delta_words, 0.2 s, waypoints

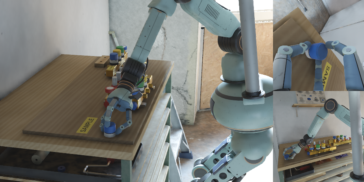R -92 657 1321, -31 57 -76, -91 -42 6, 40, tips 0 -28 147, 24 13 147, -24 14 148. Base. Camera 700, 0 37 93, 100 0 0

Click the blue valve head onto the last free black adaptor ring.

R up 2 tipaway 0 close 18t500529484i465481474m535479474 B500500500
